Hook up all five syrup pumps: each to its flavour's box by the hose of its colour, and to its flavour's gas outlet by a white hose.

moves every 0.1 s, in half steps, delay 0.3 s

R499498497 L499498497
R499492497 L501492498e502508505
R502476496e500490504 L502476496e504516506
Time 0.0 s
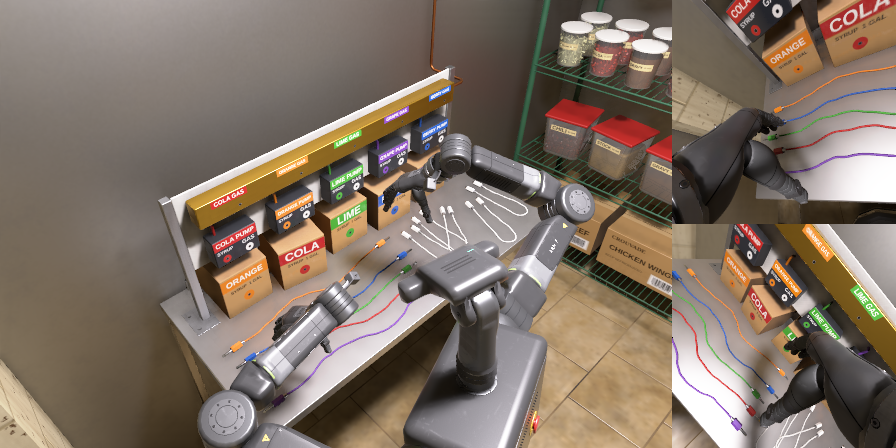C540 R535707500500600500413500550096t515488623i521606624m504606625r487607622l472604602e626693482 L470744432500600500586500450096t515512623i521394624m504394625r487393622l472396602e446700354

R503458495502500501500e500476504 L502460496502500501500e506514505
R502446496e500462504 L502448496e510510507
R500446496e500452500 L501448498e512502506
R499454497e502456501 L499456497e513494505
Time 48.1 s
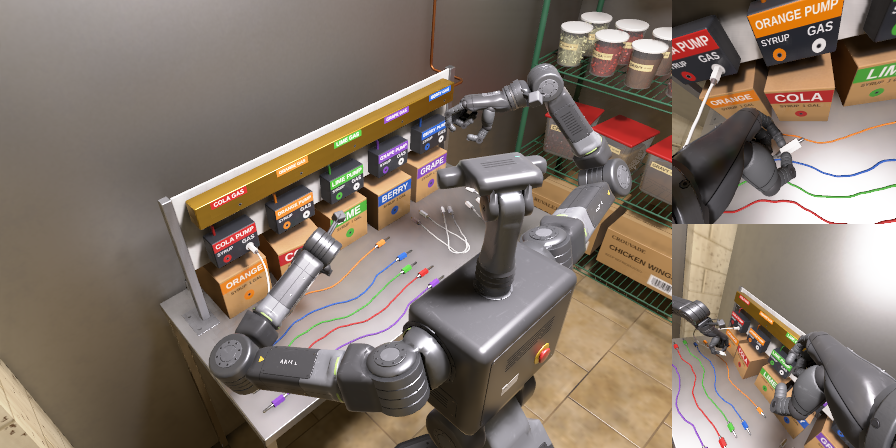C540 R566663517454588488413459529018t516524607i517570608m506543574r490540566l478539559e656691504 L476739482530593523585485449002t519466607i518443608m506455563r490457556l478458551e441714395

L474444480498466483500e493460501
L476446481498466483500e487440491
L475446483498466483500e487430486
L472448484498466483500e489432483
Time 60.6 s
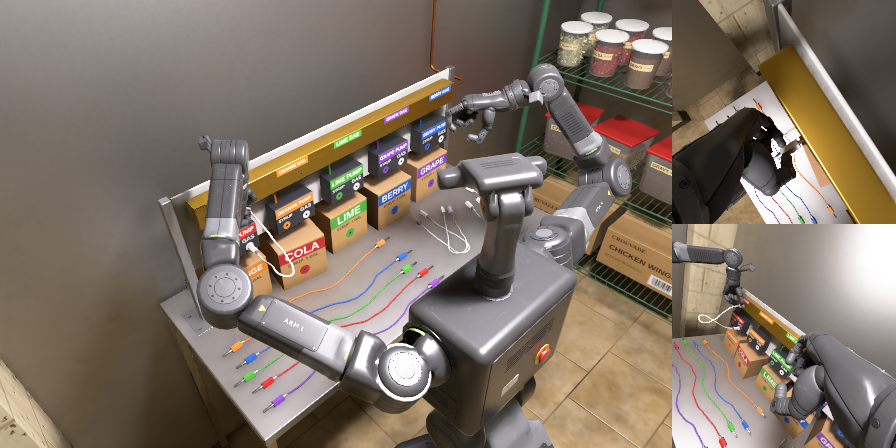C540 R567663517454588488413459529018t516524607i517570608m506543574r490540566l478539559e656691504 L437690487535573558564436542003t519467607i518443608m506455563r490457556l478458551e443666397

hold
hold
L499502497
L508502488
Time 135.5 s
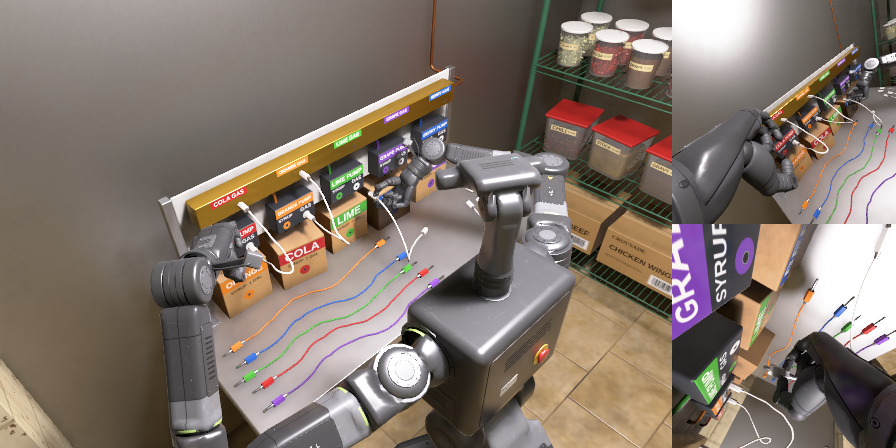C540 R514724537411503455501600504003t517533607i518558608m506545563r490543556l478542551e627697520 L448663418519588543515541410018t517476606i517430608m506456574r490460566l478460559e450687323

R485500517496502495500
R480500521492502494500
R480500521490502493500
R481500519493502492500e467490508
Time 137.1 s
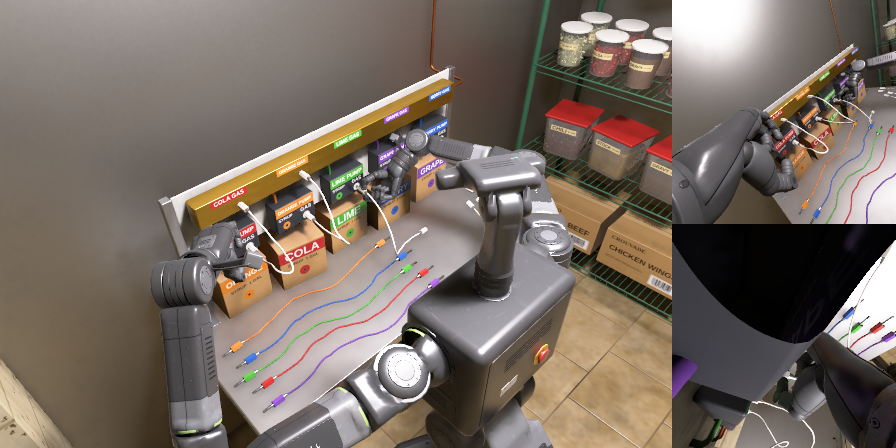C540 R506724547410507458509600497003t517533606i518558608m506545563r490543556l478542551e613696524 L448663418519588543515541410018t517476606i517430608m506456574r490460566l478460559e450687323

Rt501509494i502488494
R498498504t501511493i502487493
Rt502512492i503486492
Rt503513492i503485492
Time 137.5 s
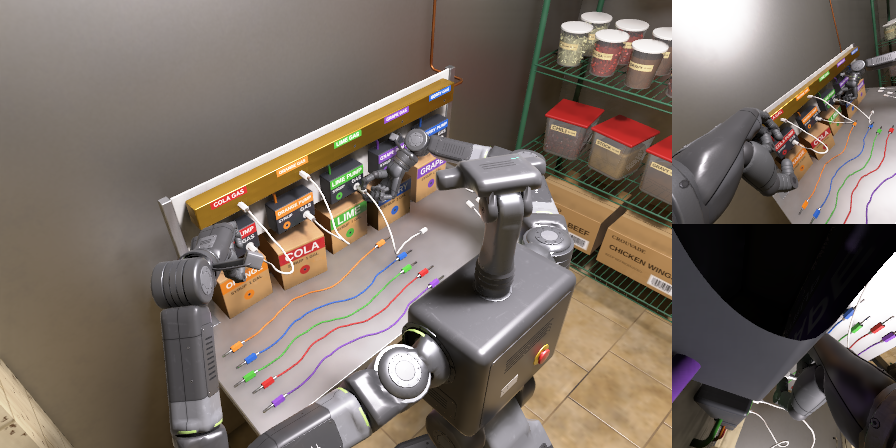C540 R506724547410506458509600497003t517533606i519557608m506545563r490543556l478542551e613696524 L448663418519588543515541410018t517476606i517430608m506456574r490460566l478460559e450687323

Rt503517489i502481488
R497500505t504523484i505476483
R496500507t504524483i506475482
R495498509t505526482i506474481
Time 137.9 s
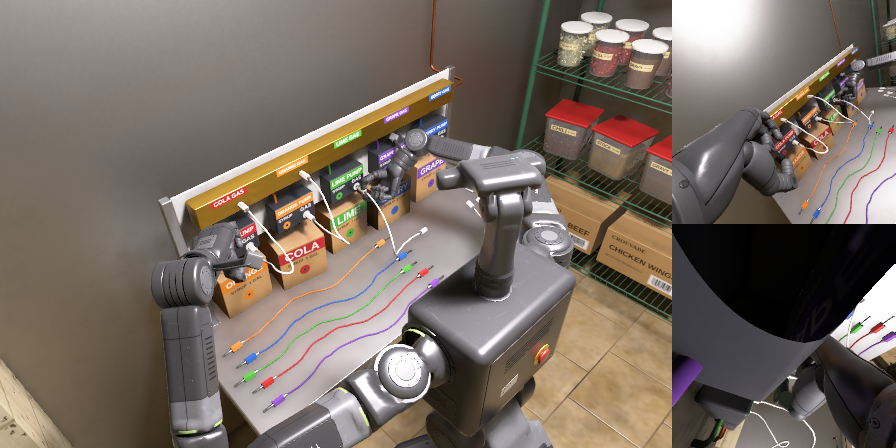C540 R506724547410506458509600497002t517534606i518557608m506545563r490543556l478542551e613696524 L448663418519588543515541410018t517476606i517430608m506456574r490460566l478460559e450687323

R493494510
R490492511
R489490512
hold
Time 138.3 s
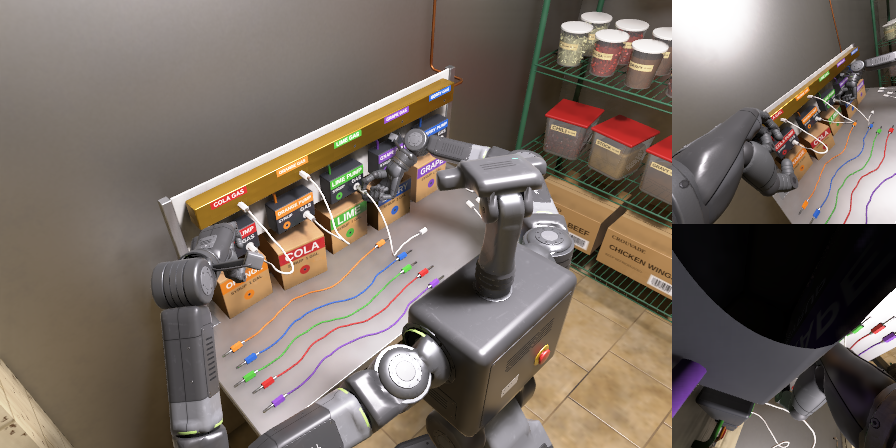C540 R506725547410507457509600497001t516535605i518557608m506545563r490543556l478542551e612696524 L449662417519588544515541410018t517476606i517430608m506456574r490460566l478460559e450687323

hold
R492494512
R497500505
R504506500
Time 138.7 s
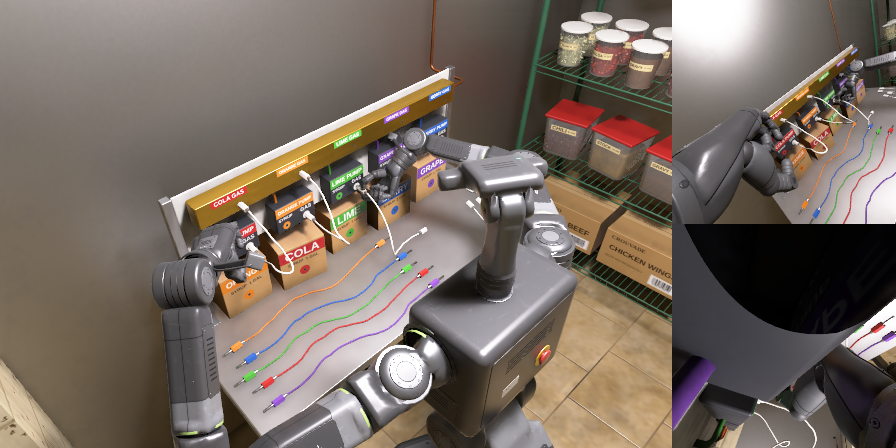C540 R505724548410507457509599496000t515536605i518558608m506545563r490543556l478542551e611696524 L449662417519588544515541410018t517476606i517430608m506456574r490460566l478460559e450687323

R502506501
R498504504
R496496507t507524483i507473479
R495492509
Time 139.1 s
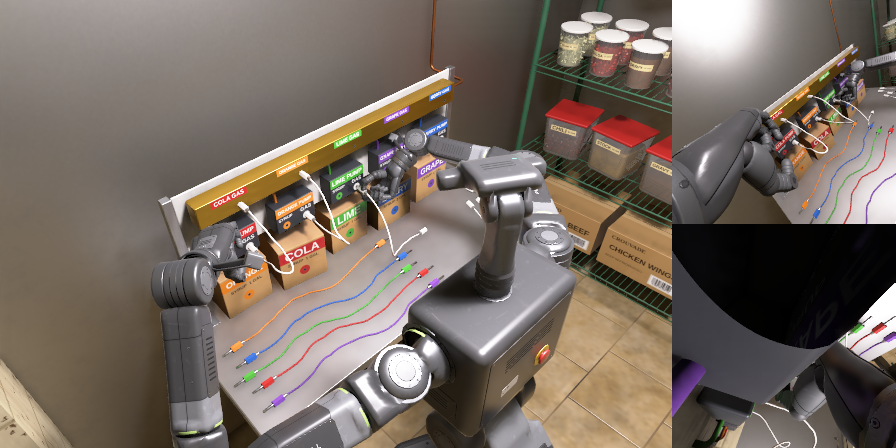C540 R505725547410506458508600497000t515536605i518557608m506545563r490543556l478542551e612696524 L448663418519588543515541410018t517476606i517430608m506456574r490460566l478460559e450687323

R493490510
R490490511
hold
R493492510
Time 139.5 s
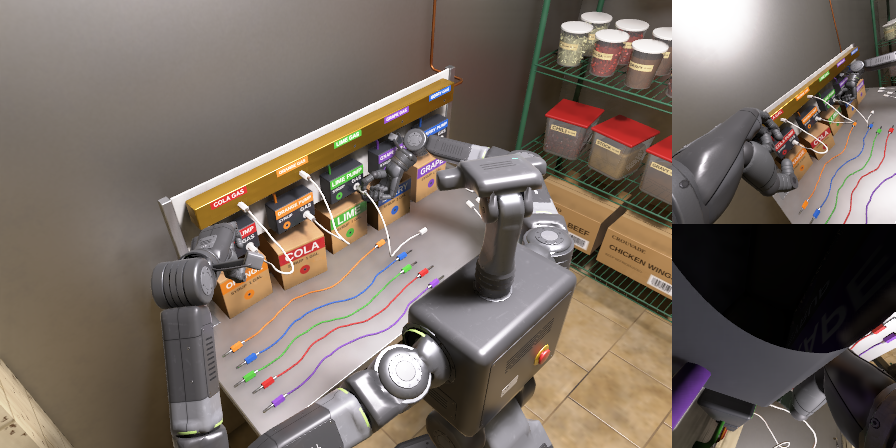C540 R505725548410507457509600497000t515536605i518558608m506545563r490543556l478542551e611696524 L449663417519588544515541410018t517476606i517430608m506456574r490460566l478460559e450687323

hold
hold
R491492513
R488490514
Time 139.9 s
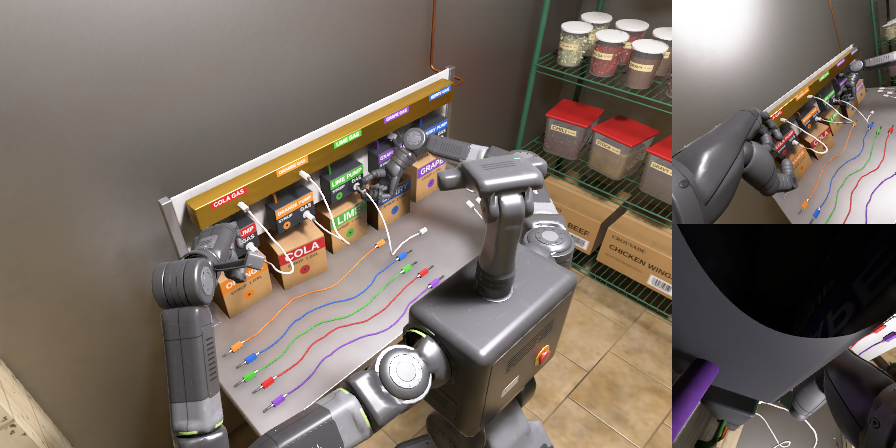C540 R505724548410507457509600496000t515536605i518558608m506545563r490543556l478542551e610696524 L449662417519588544515541410018t517476606i517430608m506456574r490460566l478460559e450687323

R485488517
R484488519
R485488520
Rt506523485
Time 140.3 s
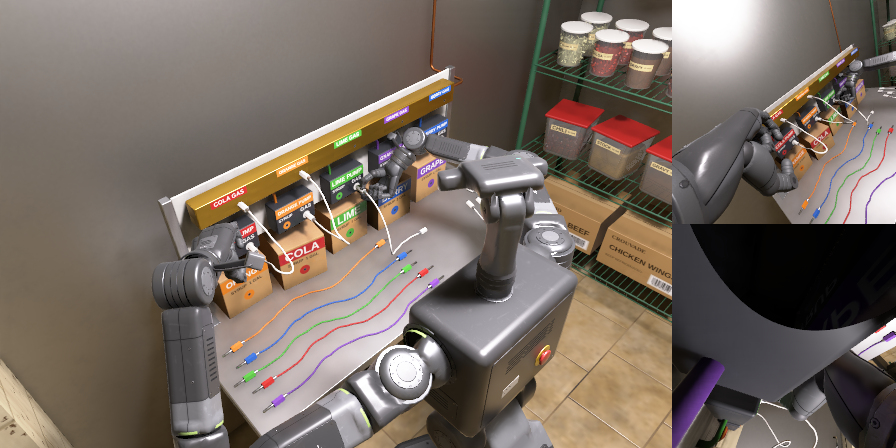C540 R505724548410507457510599496000t515536605i518558608m506545563r490543556l478542551e610696524 L449662417519588544515541410018t517476606i517430608m506456574r490460566l478460559e450687323

R489492517
hold
hold
R489492517
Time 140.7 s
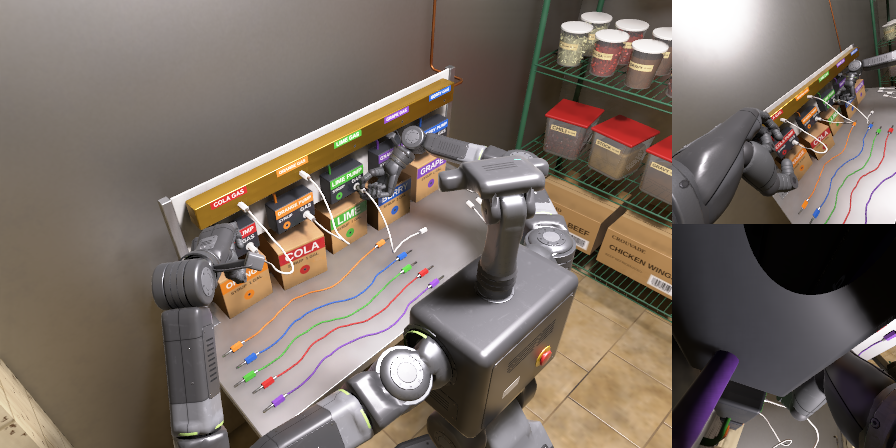C540 R504723548410507457510599496000t514538603i518559608m506545563r490543556l478542551e608696524 L449662417519588544515541410018t517476606i517430608m506456574r490460566l478460559e450687323

R488492519
R486492522
R488494519
Rt507521488i507471478
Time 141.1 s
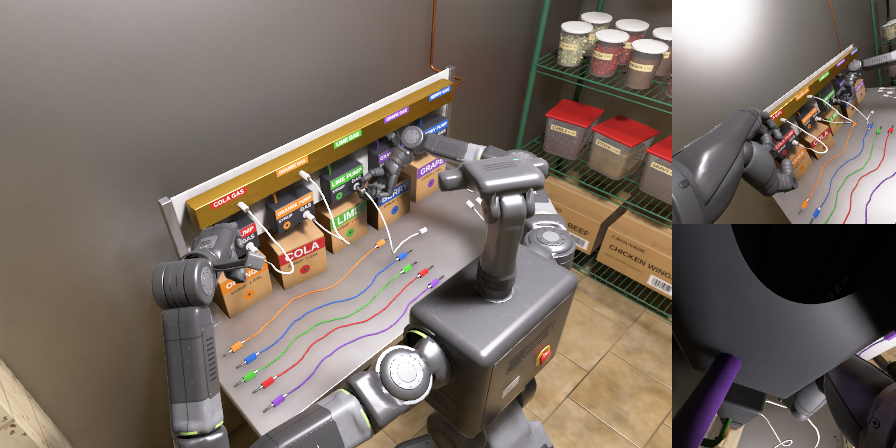C540 R503723549410507458510599496000t514538603i518559609m506545563r490543556l478542551e608696524 L449662417519588544515541410018t517476606i517430608m506456574r490460566l478460559e450687323

hold
hold
R495496509
R503498504
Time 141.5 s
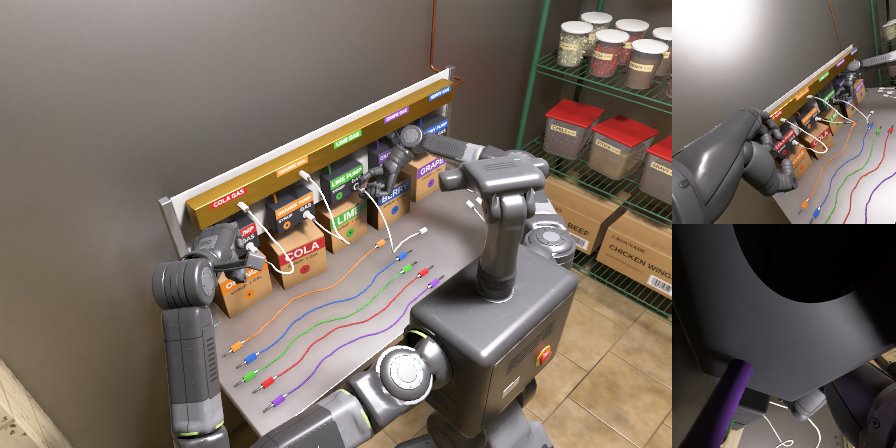C540 R503723550410507457510599496000t513539602i518559609m506545563r490543556l478542551e607696524 L449662417519588544515541410018t517476606i517430608m506456574r490460566l478460559e450687323

R504500500
R508500497
hold
R505500498
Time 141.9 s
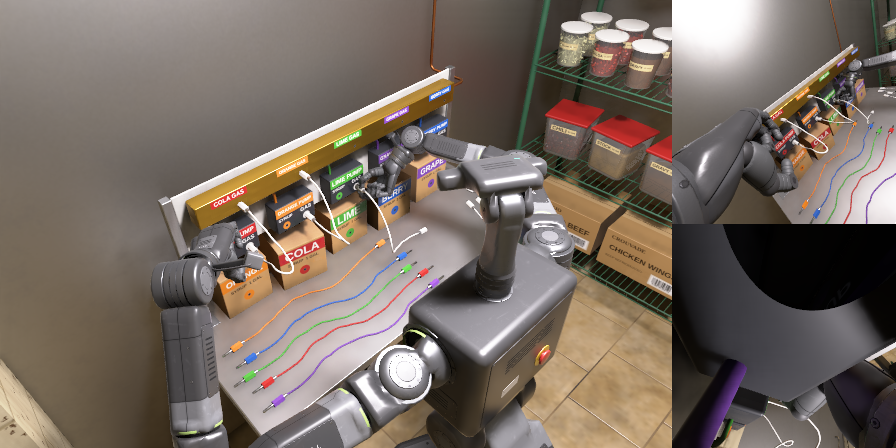C540 R503723549410507458509600496000t514538603i518559609m506545563r490543556l478542551e608696524 L448663418519588543515541410018t517476606i517430608m506456574r490460566l478460559e450687323

Rt506522486
hold
hold
R503500499t503512494i503483491 L511500501495498497500
R500500500t499500500i500499500 L524506506488494492500
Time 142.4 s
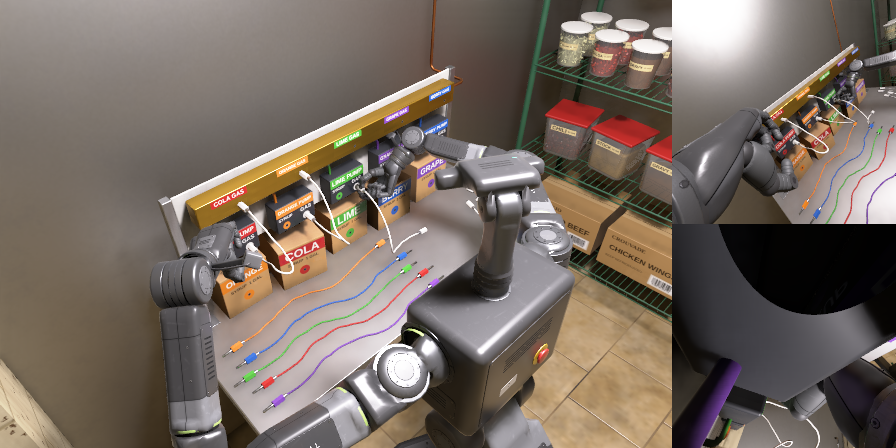C540 R504724549410506458509600497000t515538603i518559609m506545563r490543556l478542551e610696524 L448663418519588543515541410018t517476606i517430608m506456574r490460566l478460559e450687323

Rt500499500i500501500 L549518514480490485500
R501498498t500499500i499501499 L572530521477486484500
R507498499t501498500i500501499 L587542531475486483500
R514498498t500497500i500502499 L591546538475486483500
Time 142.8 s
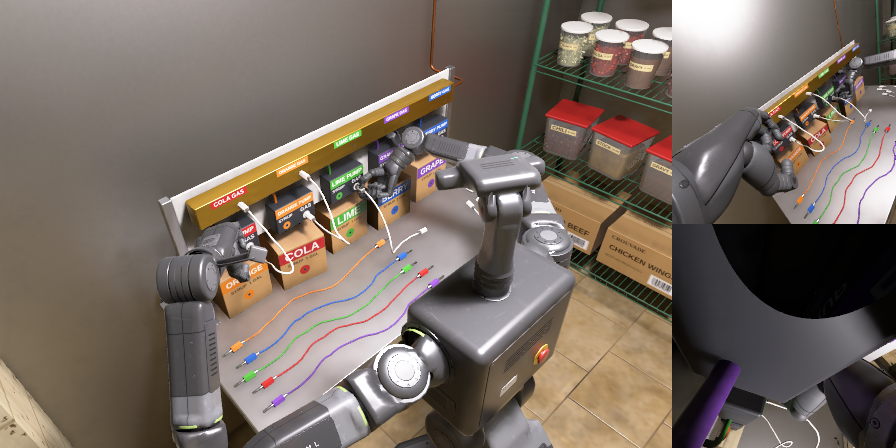C540 R504724549410506458509600497001t514536604i518560610m506545563r490543556l478542551e610696524 L451664419521590539519535408018t517476606i517430608m506456574r490460566l478460559e449686324

R525498499t500490501i499509498m500499504r500499504l500499503 L590552544475486483500
R534496500t501488503i499511498m500499506 L586552547477486484500e476468560
R541496494t502493502i499507498m500500506r500497504l501498506 L583556552477488484500e475466566
R542496488i500501500m500500506r500499505 L580556555479488485500
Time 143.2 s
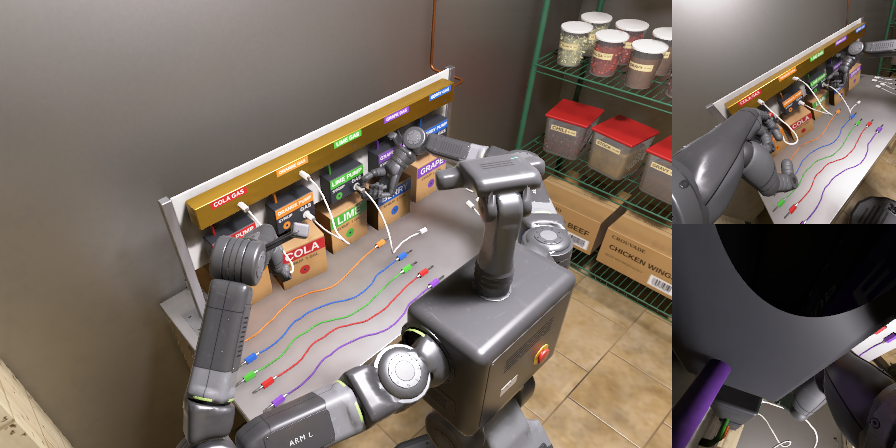C540 R505724549410507458509600497006t515533604i518563609m506545563r490543556l478541551e611696524 L469673425529592525532516406018t517476606i517430608m506456574r490460566l478460559e446683330

R541494481t501500500m500500505r500499505l500500503e548492489 L576558557479488485500
R542490475m500500504r500500504l500500502 L573560560480488485500
R546482467m500500502l500500502 L569560563484488487500
R551476466502498501500 L565562565487488491500
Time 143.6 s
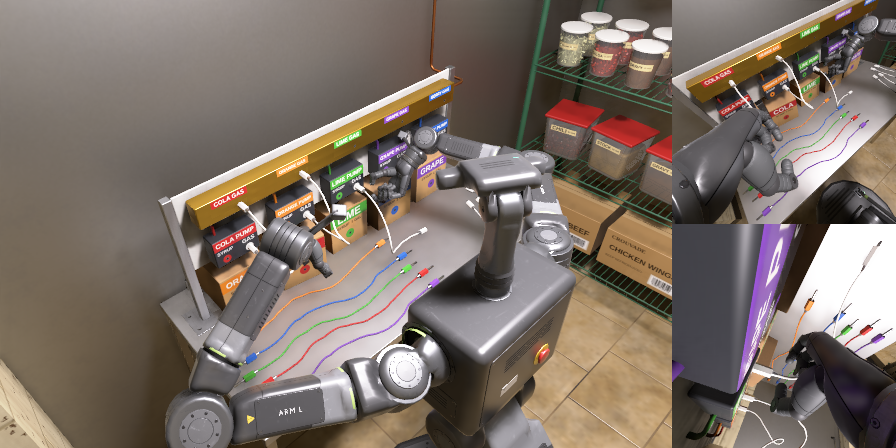C540 R514723547410506458509600497018t516524606i517571608m506544571r490540562l479539557e618696523 L486685436538592513541496409018t517476606i517430608m506456574r490460566l478460559e441677344

R550468469510492503500r500500501 L563562566494488499500
R543466473519486503500 L563562566499488506500e514474617
R537464476527484505500 L559562569502488510500e522474619
R536462478530482507500 L554562570503490511500
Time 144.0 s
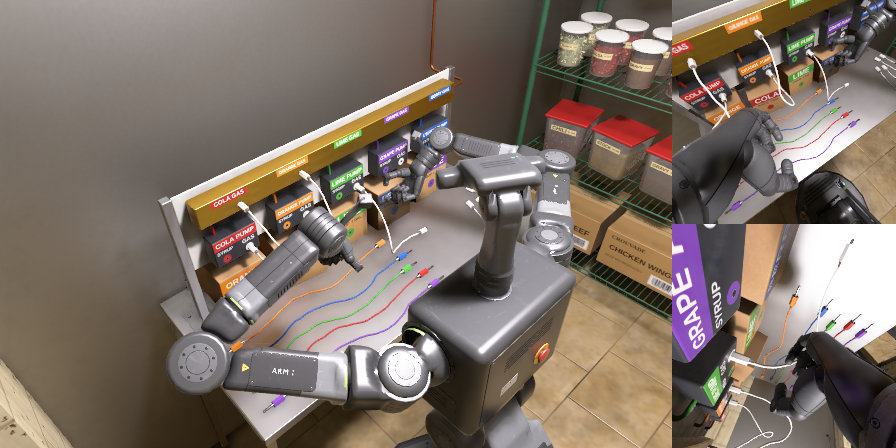C540 R524720541410507457508600498018t517524606i517570608m506544574r490540565l478539559e630694520 L501699449544590506547482414018t517476606i517430608m506456574r490460566l478460559e437671366

R532460481530480507500 L548562572503490511500
R530460482530478507500 L545562575503488511500
R527462482533478506500 L541564577503488511500
R525462482532480508500 L538564578503488511500
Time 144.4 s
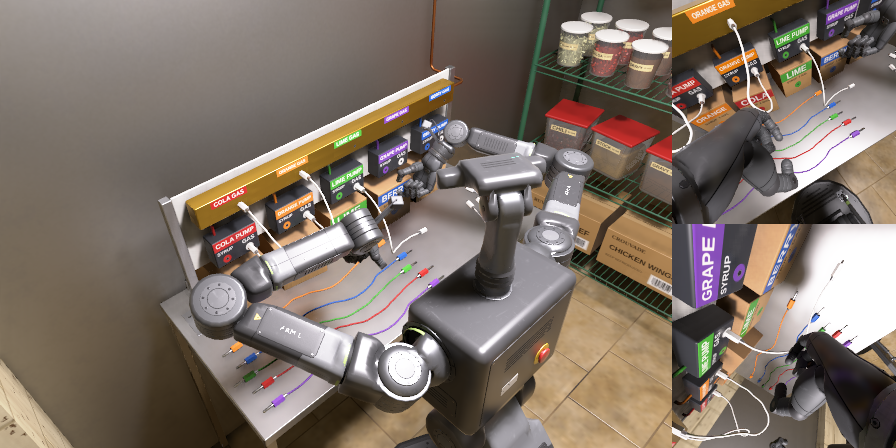C540 R532713537415512449503598518018t517524606i517570608m506544574r490540566l478539559e638692516 L513712464537592509555486417018t517476606i517430608m506456574r490460566l478460559e441667391

R524462483532480508500 L536564579503488511500e562520597
R524460483532480508500 L533562580503488511500e567520588
R524462483533480506500 L525558578503488513500
R522464484530480507500 L518552570503488513500
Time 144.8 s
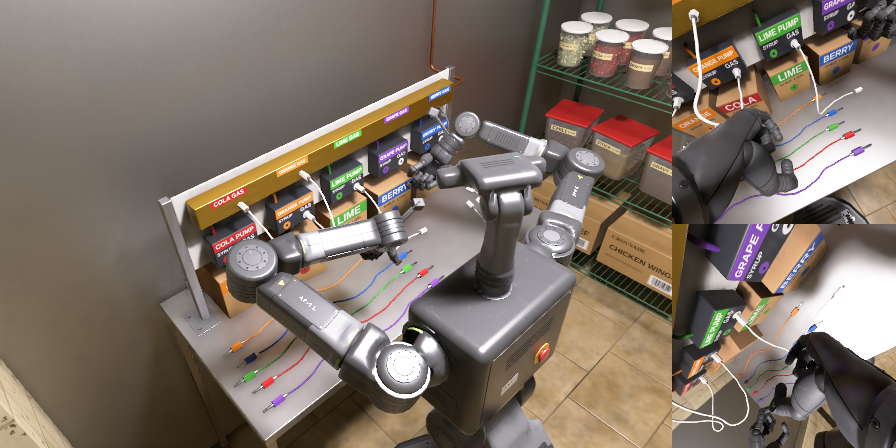C540 R538705533423521440494592540018t517524606i517570608m506544574r490540566l478539559e643690513 L522727481529595513562491422018t517476606i517430608m506456574r490460566l478460559e452670415

R521462486530480507500 L511538553502488510500
R521462486532480508500 L505524534503490508500
R520462483533480506500 L501510516
R519464485533480506500
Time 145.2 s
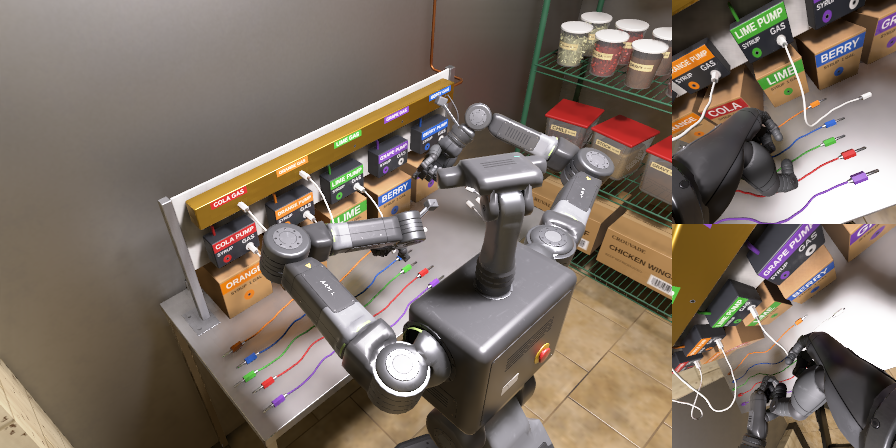C540 R544699530430532436483580558018t517524606i517570608m506544574r490540566l478539559e647689511 L527739497520597516568497427018t517476606i517430608m506456574r490460566l478460559e465675432

R518464487530480507500
R519464485530478507500
R519466485532478508500
R518464487532480508500
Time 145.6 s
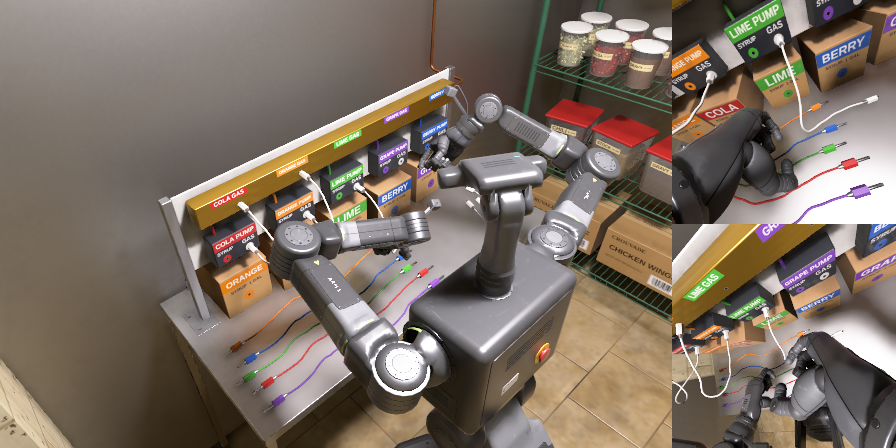C540 R548692528438544435470563572018t517524606i517570608m506544574r490540566l478539559e650688509 L528741500517597517571500429018t517476606i517430608m506456574r490460566l478460559e470677436

R517464489532480508500
R516466486532480508500
R516468486530480507500
R516466486530480507500
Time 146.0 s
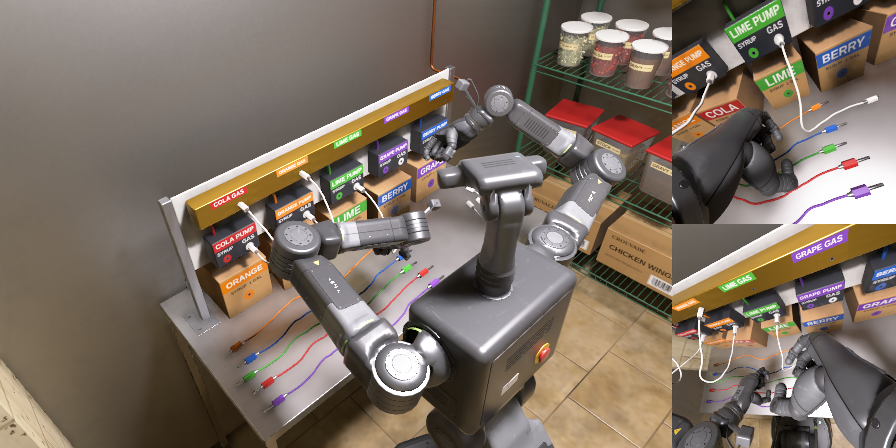C540 R553685526445556438456544578018t517524606i517570608m506544574r490540566l478539559e652688507 L528741500517597517571500429018t517476606i517430608m506456574r490460566l478460559e470677436

R515468488530480507500
R515468488532480508500
R515468488532480508500
R514468485532480508500
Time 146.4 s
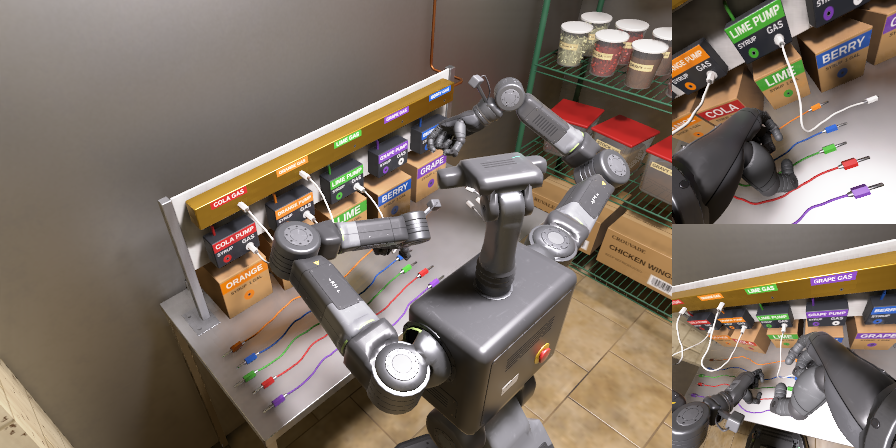C540 R556679524451567444443523579018t517524606i517570608m506544574r490540566l478539559e653687506 L528741500517597517571500429018t517476606i517430608m506456574r490460566l478460559e470677436

R514470485533480506500
R514470487533480506500
R513472489530480507500
R513472489530480507500
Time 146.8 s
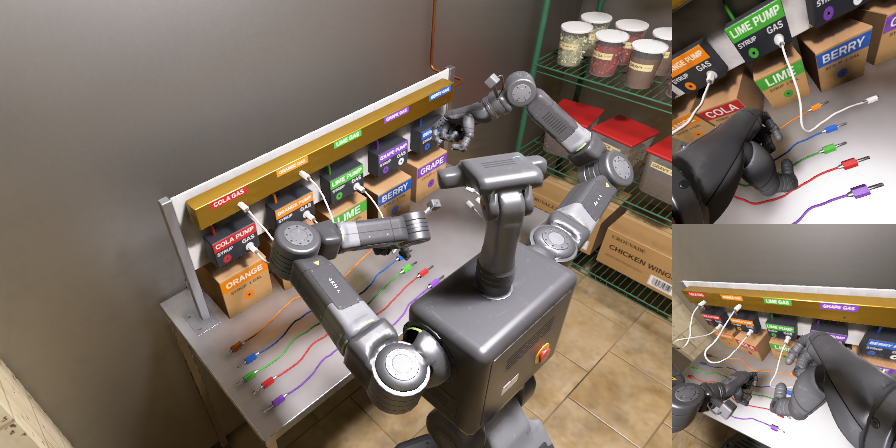C540 R560673522454576454431502572018t517524606i517570608m506544574r490540566l478539559e655687505 L528741500517597517571500429018t517476606i517430608m506456574r490460566l478460559e470677436

R513474489532480508500
R513476489532480508500
R511478488532480508500
R510478489530480507500
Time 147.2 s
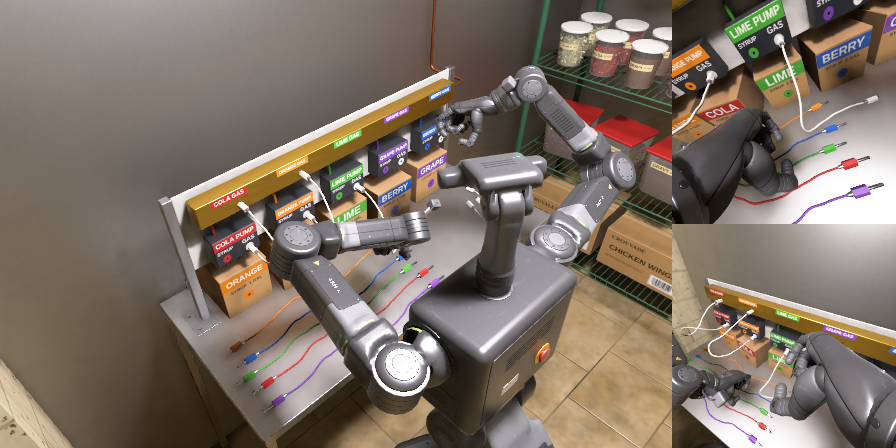C540 R563668520456584467422483560018t517524606i517570608m506544574r490540566l478539559e656687504 L528741500517597517571500429018t517476606i517430608m506456574r490460566l478460559e470677436

R507482490529482506500
R505488494526484507500
R503492495521486504500
R500494496513490502500
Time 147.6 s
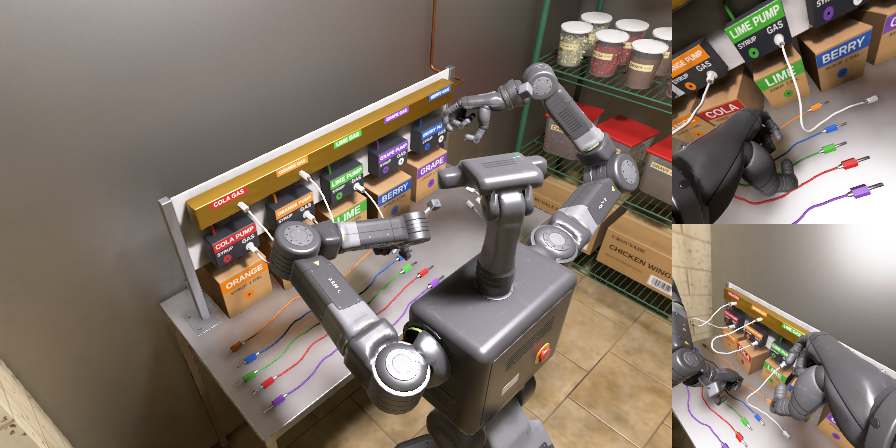C540 R566664519456587480415467542018t517524606i517570608m506544574r490540566l478539559e657687502 L528741500517597517571500429018t517476606i517430608m506456574r490460566l478460559e470677436

R497496496506496501500
hold
hold
R499498497
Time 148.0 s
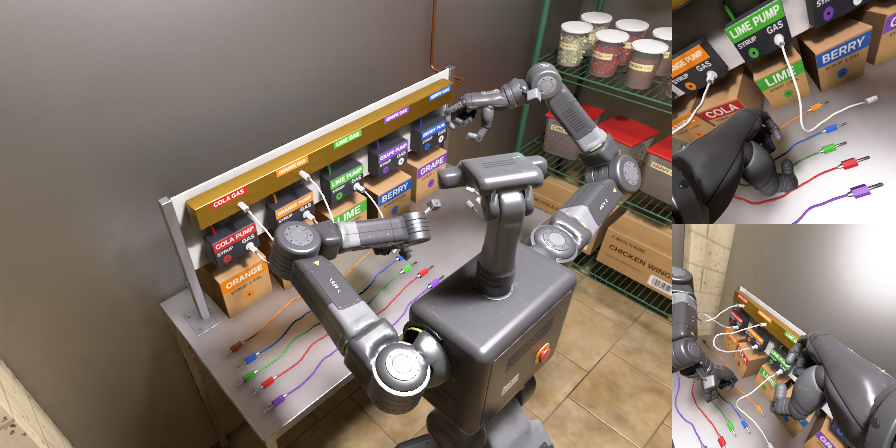C540 R566663519455588487413460530018t517524606i517570608m506544574r490540566l478539559e658687502 L528741500517597517571500429018t517476606i517430608m506456574r490460566l478460559e470677436

hold
hold
hold
R496498495 L496498498
L495498497
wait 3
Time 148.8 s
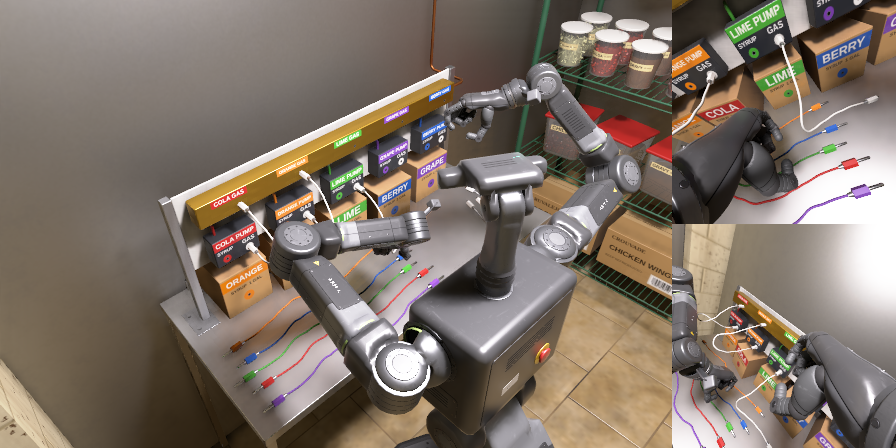C540 R566663519455588488413460530018t517524606i517570608m506544574r490540566l478539559e658687501 L528741500517597517571500429018t517476606i517430608m506456574r490460566l478460559e470677436

B500498500
B501491500
B501480500
B502470500
B503462501
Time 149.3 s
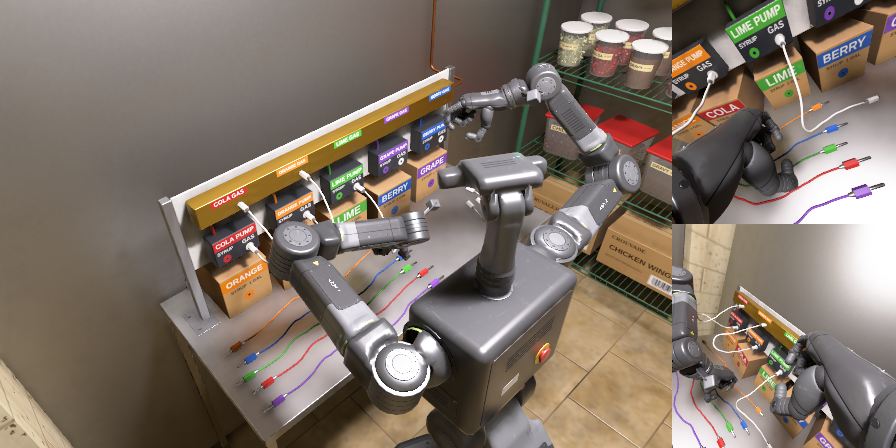C540 R566663518455588488413460530018t517524606i517570608m506544574r490540566l478539559e659687502 L527741500517597517571500429018t517476606i517430608m506456574r490460566l478460559e469677436

B503455501
B503451501
B503449500
B504448501
